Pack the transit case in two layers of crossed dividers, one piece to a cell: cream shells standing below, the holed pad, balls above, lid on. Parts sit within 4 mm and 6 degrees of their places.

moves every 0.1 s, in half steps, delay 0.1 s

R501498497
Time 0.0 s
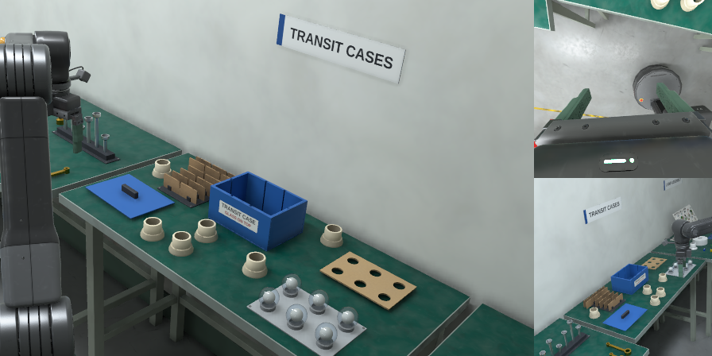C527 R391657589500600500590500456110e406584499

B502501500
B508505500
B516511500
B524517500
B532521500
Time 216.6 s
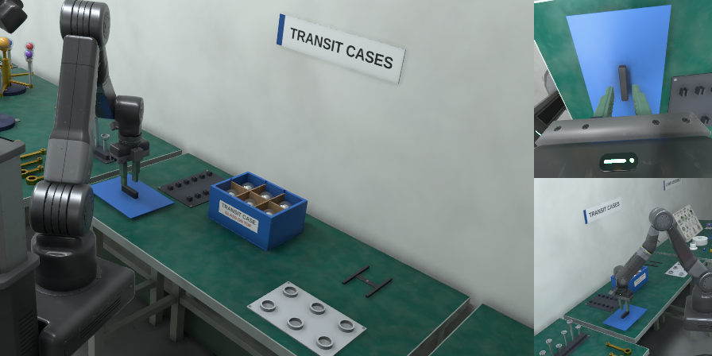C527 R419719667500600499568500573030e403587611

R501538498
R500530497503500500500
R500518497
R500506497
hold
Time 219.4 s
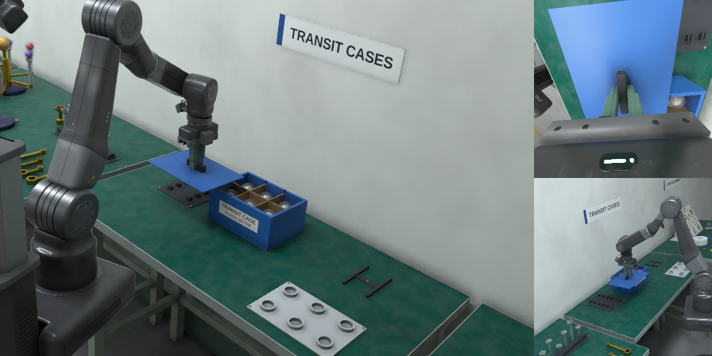C527 R472692650500600500567500574014e424579592

R603504465
R600508466500498500500
R596508467
R588510471
R569508476
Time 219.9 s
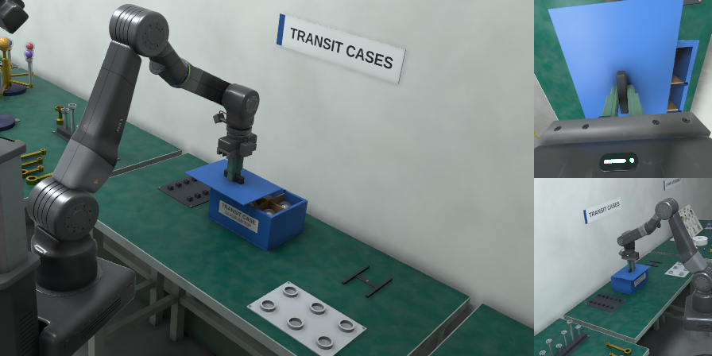C527 R500694641499600500566501575014e438584594

R545506483
R522500492
R505498497
hold
R496496499501500498500
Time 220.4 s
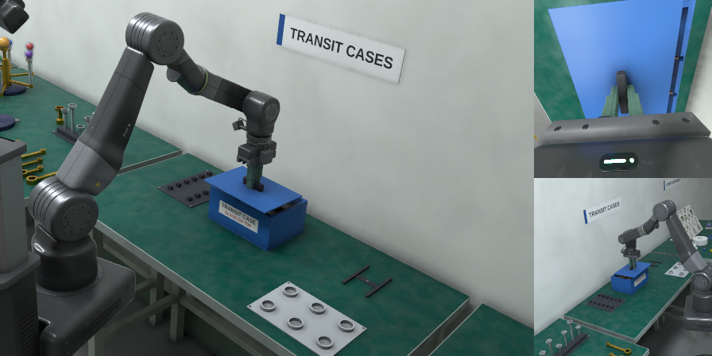C527 R511696637499600500566500575014e445587595

hold
hold
R510502510496498502500
R524506522492498501500
R527506524492500501500
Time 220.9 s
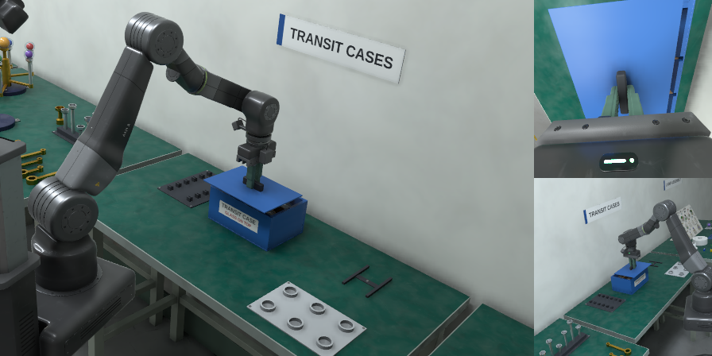C527 R511696638500600499566501575014e446588595

R519504518494500501500
R509506508
R502510504
R498510506
R496504512
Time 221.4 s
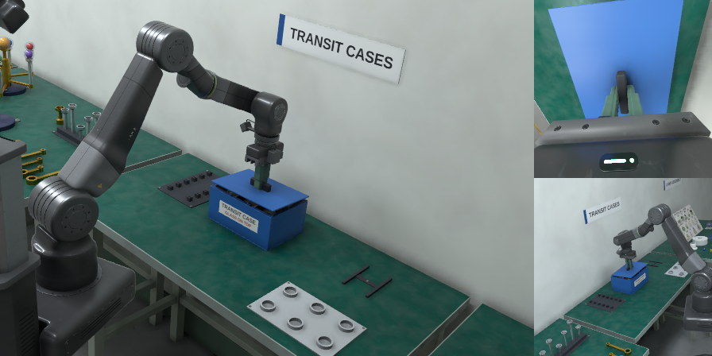C527 R516699642499600495565505576014e450593601

R497500510
R496500505503500500500
R497504500507500498500
R498508499510500498500
R498510496507500501500
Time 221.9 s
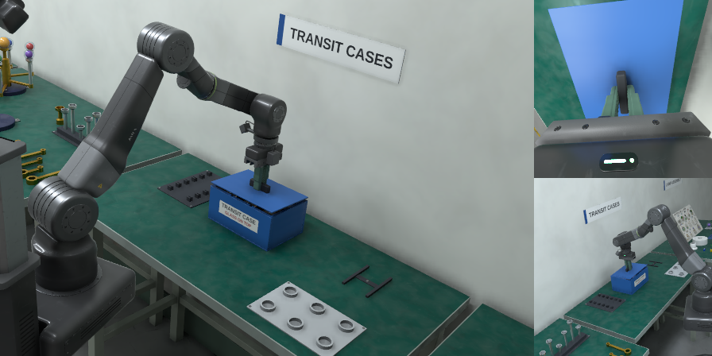C527 R516700644499600497565503576014e451594601

R499508494
hold
R497500497500498500500
hold
hold
R498496499500500500500
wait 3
